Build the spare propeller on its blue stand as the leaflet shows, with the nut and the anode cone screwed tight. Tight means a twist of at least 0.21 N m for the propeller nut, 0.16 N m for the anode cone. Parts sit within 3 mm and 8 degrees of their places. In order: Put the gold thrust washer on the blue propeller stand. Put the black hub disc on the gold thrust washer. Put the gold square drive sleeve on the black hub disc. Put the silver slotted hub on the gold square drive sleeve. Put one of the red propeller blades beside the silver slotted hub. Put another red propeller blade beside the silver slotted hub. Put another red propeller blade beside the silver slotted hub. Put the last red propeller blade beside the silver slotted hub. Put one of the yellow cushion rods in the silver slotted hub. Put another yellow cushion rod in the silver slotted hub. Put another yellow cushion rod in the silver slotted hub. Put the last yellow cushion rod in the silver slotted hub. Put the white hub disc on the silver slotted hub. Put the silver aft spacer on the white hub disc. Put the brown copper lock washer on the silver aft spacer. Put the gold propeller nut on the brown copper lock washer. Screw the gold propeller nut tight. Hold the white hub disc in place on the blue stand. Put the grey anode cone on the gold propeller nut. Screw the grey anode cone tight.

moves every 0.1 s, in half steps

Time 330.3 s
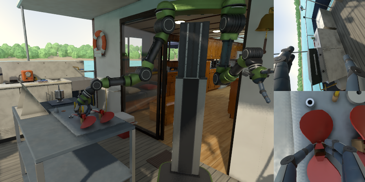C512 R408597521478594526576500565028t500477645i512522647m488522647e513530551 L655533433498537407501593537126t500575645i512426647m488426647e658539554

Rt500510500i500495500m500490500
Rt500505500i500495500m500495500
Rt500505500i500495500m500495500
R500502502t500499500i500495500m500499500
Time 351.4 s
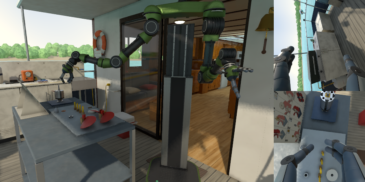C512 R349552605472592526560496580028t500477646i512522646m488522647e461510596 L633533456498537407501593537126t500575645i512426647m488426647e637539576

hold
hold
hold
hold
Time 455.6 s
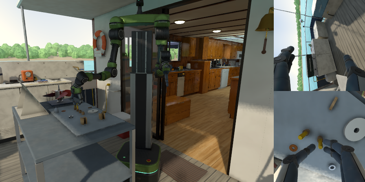C512 R375596588501600500596499474020t500481646i512518647m488518647e438536656 L557533545499537407501593537126t500575645i512426647m488426647e559539666

hold
R500502502t500505500i500494500m500494500
Rt500505500i500494500m500494500
Rt500505500i500494500m500494500
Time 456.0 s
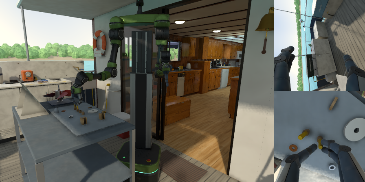C512 R375596588501600500596499474008t500487646i512512647m488512647e438536656 L557533545499537407501593537126t500575645i512426647m488426647e559539666

Rt500505500i500494500m500494500
Ri500494500m500494500
Rt500502499i500498499m500498499
Rm500498498
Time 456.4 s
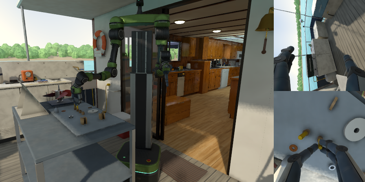C512 R375596588501600500596499474002t500489646i512507648m488508648e438536656 L557533545499537407501593537126t500575645i512426647m488426647e559539666

Ri500499498
R500498502
R500492502
R502478501
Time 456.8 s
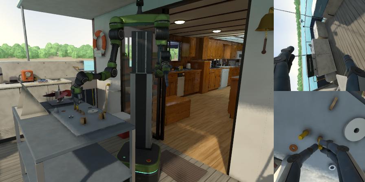C512 R375596588501600500596499474002t500489646i512508647m488508647e438536656 L557533545499537407501593537126t500575645i512426647m488426647e559539666

R502464501
R500456500
R500462502
R500472502
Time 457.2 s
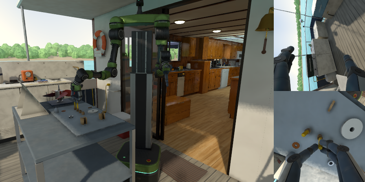C512 R375589588501600499596499474002t500489646i512508647m488508647e438536656 L557533545499537407501593537126t500575645i512426647m488426647e559539666

hold
hold
hold
hold
R488496501498504500500
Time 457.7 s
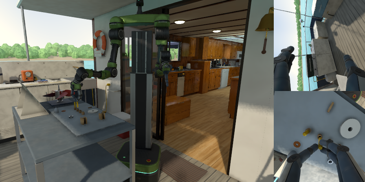C512 R375587588501600500596499474002t500489646i512508647m488508647e438536656 L557533545499537407501593537126t500575645i512426647m488426647e559539666

R472490503497510503500
R439482511497522503500
R410474521494534501500
R387470535494544501500
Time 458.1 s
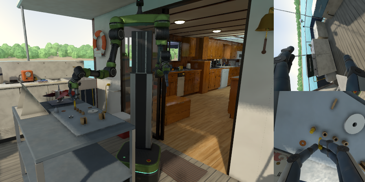C512 R367585589500600498593500464002t500489646i512508647m488508647e434535654 L557533545499537407501593537126t500575645i512426647m488426647e559539666

R375466544494550501500
R372466555497554503500
R372464564497554503500
R376464573497554503500
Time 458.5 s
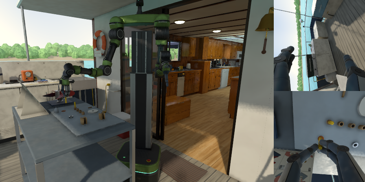C512 R347579596498600495579499439002t500489646i512508647m488508647e423531649 L557533545499537407501593537126t500575645i512426647m488426647e559539666

R379462582497552503500
R384462589497552503500
R388462595499550502500
R396462601499550502500
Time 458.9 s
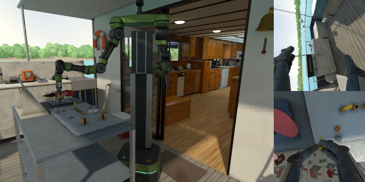C512 R327573609495600494558498418002t500489646i512508647m488508647e410525648 L557533545499537407501593537126t500575645i512426647m488426647e559539666

R399462608500550502500
R407464614500550502500
R413464619500548502500
R422466625502548500500
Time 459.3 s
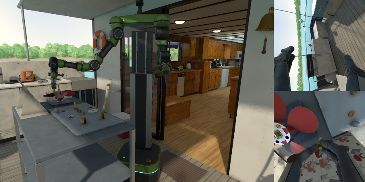C512 R310567627493600495533498406002t500489646i512508647m488508647e397518651 L557533545499537407501593537126t500575645i512426647m488426647e559539666

R430468629502548500500
R441472633503548497500
R452478630505544497500
R469488615504538493500
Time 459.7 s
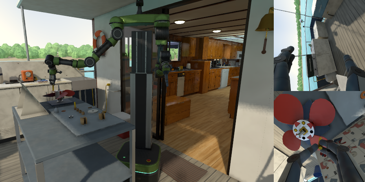C512 R299562648494600498507499400002t500489646i512508647m488508647e386511657 L557533545499537407501593537126t500575645i512426647m488426647e559539666

R485500597506530492500
R498510566504520491500
R506514540504512493500
R508512516
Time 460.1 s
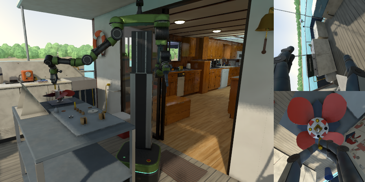C512 R297563661498600501493501400002t500489646i512508647m488508647e381507662 L557533546499537407501593537126t500575645i512426647m488426647e559539666

R506508507501502498500
hold
hold
hold
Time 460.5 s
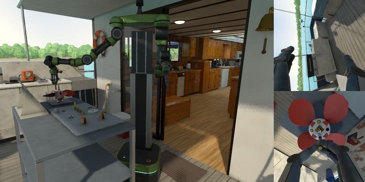C512 R298564662500600502492502400002t500489646i512508647m488508647e381506662 L557533545499537407501593537126t500575645i512426647m488426647e559539666

hold
R502502501
R503506503498502500500
R503512503
R503514503
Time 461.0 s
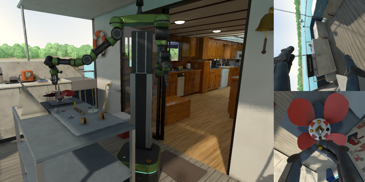C512 R298565662499600501491501400002t500489646i512508647m488508647e381506662 L557533545499537407501593537126t500575645i512426647m488426647e559539666

R502516501
R502514501
R502514500
R502514500
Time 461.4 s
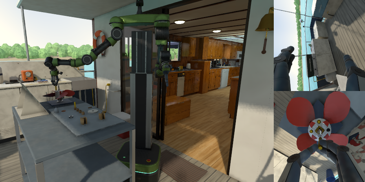C512 R298567662500600501491501400002t500489646i512508647m488508647e381506662 L557533545499537407501593537126t500575645i512426647m488426647e559539666

R502514500
R502514501
R502514501
R502514501
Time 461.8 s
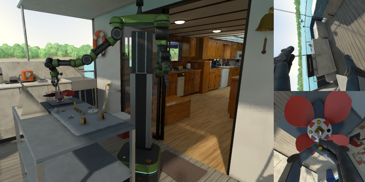C512 R298569662500600501491501400002t500489646i512508647m488508647e381506662 L557533545499537407501593537126t500575645i512426647m488426647e559539666

R502514501
R502514501
R502514501
R500514502
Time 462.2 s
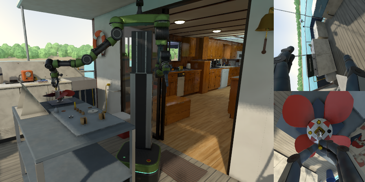C512 R298572662500600501491501400002t500489646i512508647m488508647e381506662 L557533545499537407501593537126t500575645i512426647m488426647e559539666

R500514500
R502514500
R502516501
R502514501
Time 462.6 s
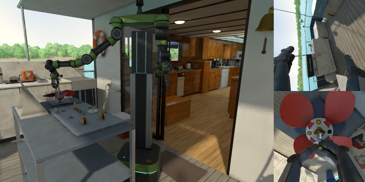C512 R298574662500600501491501400002t500489646i512508647m488508647e380505662 L557533545499537407501593537126t500575645i512426647m488426647e559539666

R502514501
R502514501
R502514501
R502516501
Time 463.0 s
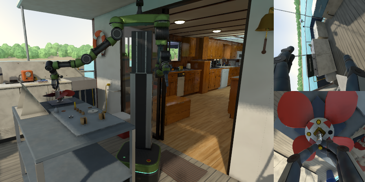C512 R298577662500600501491501400002t500489646i512508647m488508647e380505662 L557533545499537407501593537126t500575645i512426647m488426647e559539666

R502516501
R502514500
hold
hold
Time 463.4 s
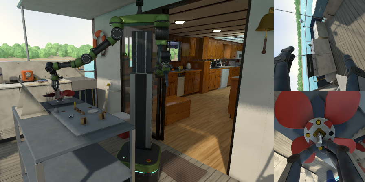C512 R298579662500600501491501400002t500489646i512508647m488508647e379504662 L557533545499537407501593537126t500575645i512426647m488426647e559539666

hold
R500500502t500502499
Rt500500499i500501499m500501499
Rt500496500i500505500m500505500
Rt500493500i500508500m500508500
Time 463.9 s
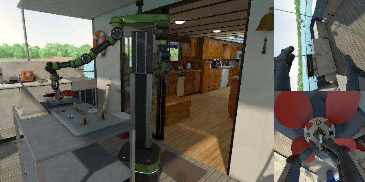C512 R298579662500600501491501400006t500487645i512510646m488511646e379504662 L557533545499537407501593537126t500575645i512426647m488426647e559539666

Ri500508500m500508500
hold
hold
Rm500501500
hold
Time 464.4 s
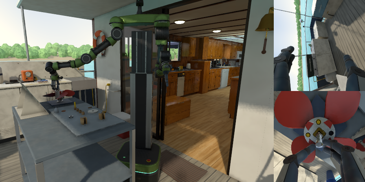C512 R298579662499600501491501400018t500482645i512517646m488517646e379504662 L557533545499537407501593537126t500575645i512426647m488426647e559539666

R502490501
R502476501
R502446501
R502426501
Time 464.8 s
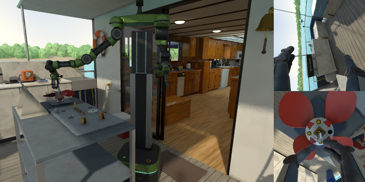C512 R298574662499600501491501400018t500482645i512517646m488517646e380505662 L557533545499537407501593537126t500575645i512426647m488426647e559539666

R502424501
R502440500
R502466500
R502484500
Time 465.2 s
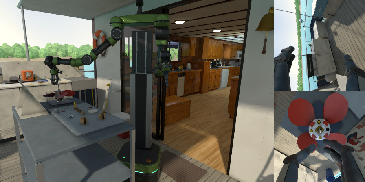C512 R298564662499600501491501400018t500482645i512517646m488517646e381507662 L557533545499537407501593537126t500575645i512426647m488426647e559539666

hold
hold
hold
R509490496500498500500t500499500i500501500m500501500
R519482485500494500500
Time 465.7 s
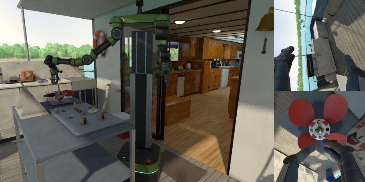C512 R298563662499600501491501400019t500482645i512517646m488517646e381507662 L557533545499537407501593537126t500575645i512426647m488426647e559539666

R545480460500484500500
R572488434500472500500
R595500410500464500500
R608514398500458498500
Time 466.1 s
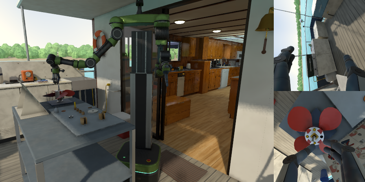C512 R307561653499600501504501400020t500481645i512518646m488518646e391516659 L557533546499537407501593537126t500575645i512426647m488426647e559539666

R611524393500456498500
R613532393500454498500
R611538393500452498500
R610542396500450498500
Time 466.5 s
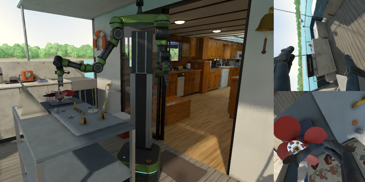C512 R326565636499600501529501404020t500481645i512518646m488518646e407526656 L557533545499537407501593537126t500575645i512426647m488426647e559539666

R608544396500450498500
R608546396498450499500
R608550396498450499500
R606552399498450499500
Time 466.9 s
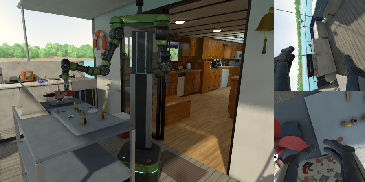C512 R343573618500600501555501416020t500481645i512518646m488518646e421532655 L557533545499537407501593537126t500575645i512426647m488426647e559539666

R602554404498450500500
R595554410498452499500
R582554424500458498500
R567550438500466498500
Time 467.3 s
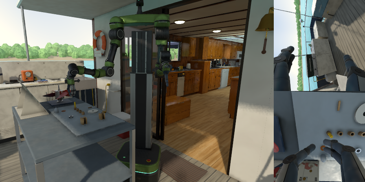C512 R359581603500600501575501434020t500481645i512518646m488518646e431535655 L557533545499537407501593537126t500575645i512426647m488426647e559539666

R545540458500478500500
R529530474498486500500
R514520488
hold
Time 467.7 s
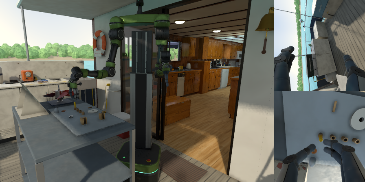C512 R365587598500600501582501442020t500481645i512518646m488518646e433535655 L557533545499537407501593537126t500575645i512426647m488426647e559539666

hold
hold
R500500502
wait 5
R501514506
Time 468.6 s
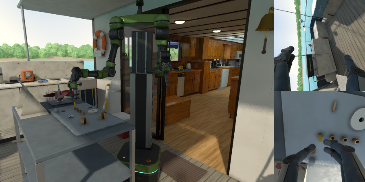C512 R366587597500600500582500443020t500481645i512518646m488518646e433535655 L557533545499537407501593537126t500575645i512426647m488426647e559539666

R504528507
R504542509
R503544505
R503538505
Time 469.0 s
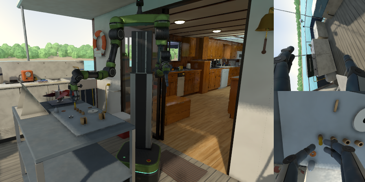C512 R366592598500600500582500443020t500481645i512518646m488518646e434536656 L557533545499537407501593537126t500575645i512426647m488426647e559539666

R502528501
R502518501
hold
hold
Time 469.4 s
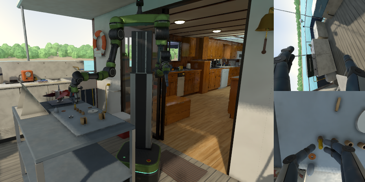C512 R366596598500600500582500443020t500481645i512518646m488518646e434536656 L557533545499537407501593537126t500575645i512426647m488426647e559539666

hold
R500500502t500504500i500497500m500496500
Rt500505500i500496500
Rt500505500i500496500m500496500
Rt500505500i500496500m500495500
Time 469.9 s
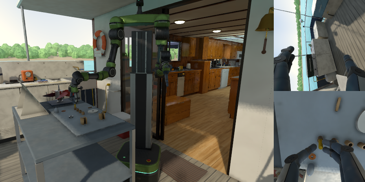C512 R366596598500600500582500443013t500485646i512515646m488515646e434536656 L557533545499537407501593537126t500575645i512426647m488426647e559539666

Rt500505500i500496500
Rt500505500i500496500m500495500
Rt500505500i500496500m500495500
Rt500505500i500496500m500495500
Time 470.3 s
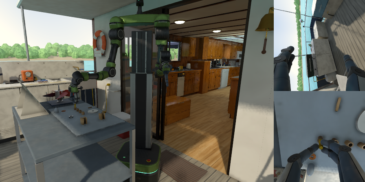C512 R366596598500600500582500443004t500490646i512512646m488511647e434536656 L557533545499537407501593537126t500575645i512426647m488426647e559539666

Rt500500499i500495500m500500499
Ri500495500m500501500
Rt500499499i500494499
Rt500505499i500499499m500497499
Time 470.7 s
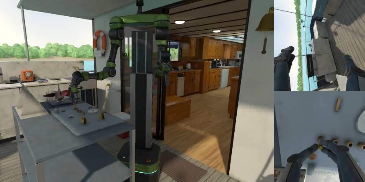C512 R366596598500600500582500443003t500489645i512508647m488511647e434536656 L557533545499537407501593537126t500575645i512426647m488426647e559539666

Ri500499499
hold
Ri500498499
R500496502
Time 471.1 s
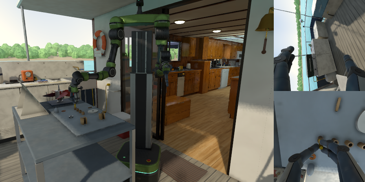C512 R366596598500600500582500443001t500491646i512509647m488510647e434536656 L557533545499537407501593537126t500575645i512426647m488426647e559539666

R500488502
R500470502
R500458502
R500456502
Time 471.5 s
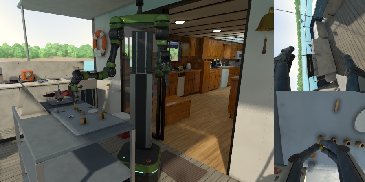C512 R366592598500600500582500443001t500491646i512509647m488510647e434536656 L557533545499537407501593537126t500575645i512426647m488426647e559539666

R500466502
hold
R500492500
hold
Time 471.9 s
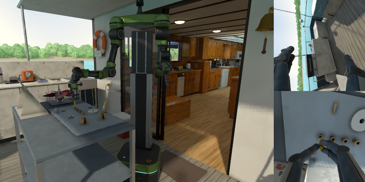C512 R366588599500600500582500443001t500491646i512509647m488510647e434536656 L557533545499537407501593537126t500575645i512426647m488426647e559539666

hold
hold
R494490508
R484478517
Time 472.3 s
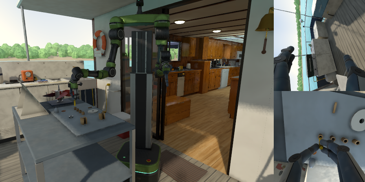C512 R366587599500600500582500443001t500491646i512509647m488510647e434536656 L557533545499537407501593537126t500575645i512426647m488426647e559539666

R460462539
R435450562500500498500
R412446584500498498500
R398444594500496498500
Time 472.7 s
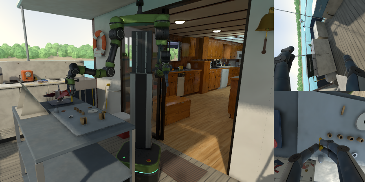C512 R357580606501600500582499443001t500491646i512509647m488510647e431535657 L557533545499537407501593537126t500575645i512426647m488426647e559539666

R392448602500494500500
R390450602500494500500
R388454605500492500500
R388454605500492500500
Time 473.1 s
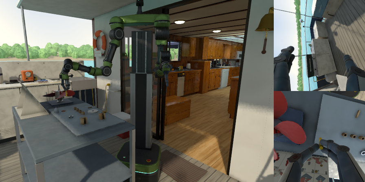C512 R336571624502600500584498446001t500491646i512509647m488510647e423534659 L557533545499537407501593537126t500575645i512426647m488426647e559539666

R387458607500490500500
R387460607500490500500
R388466605500488502500
R395472599500488502500
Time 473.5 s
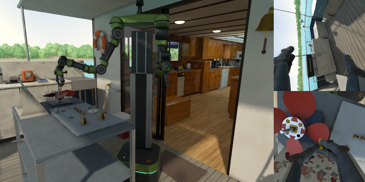C512 R318564641502600500588498452001t500491646i512509647m488510647e412530662 L557533545499537407501593537126t500575645i512426647m488426647e559539666

R409482587500488502500
R426490573500490502500
R449500552500492502500
R469508533
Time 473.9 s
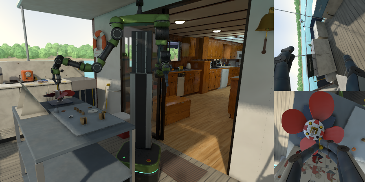C512 R305563652502600500590498457001t500491646i512509647m488510647e402525665 L557533546499537407501593537126t500575645i512426647m488426647e559539666

R484508517
hold
hold
hold
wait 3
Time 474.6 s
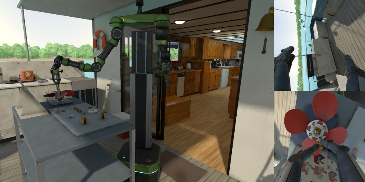C512 R304564654502600500590498457001t500491646i512509647m488510647e401525666 L557533545499537407501593537126t500575645i512426647m488426647e559539666

R504502499
hold
hold
R502500501
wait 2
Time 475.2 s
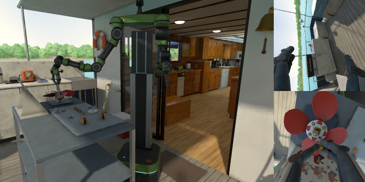C512 R304564654502600500590498457001t500491646i512509647m488510647e401525666 L557533545499537407501593537126t500575645i512426647m488426647e559539666

R502502501
R500506502501498498500
R500510502
R500514500
R500514500
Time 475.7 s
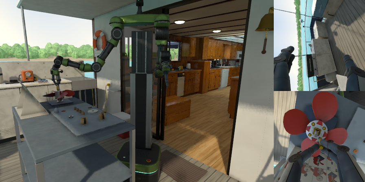C512 R304565654503600501591498458001t500491646i512509647m488510647e401524666 L557533545499537407501593537126t500575645i512426647m488426647e559539666

R500514500
R502514501
R502516501
R502516501
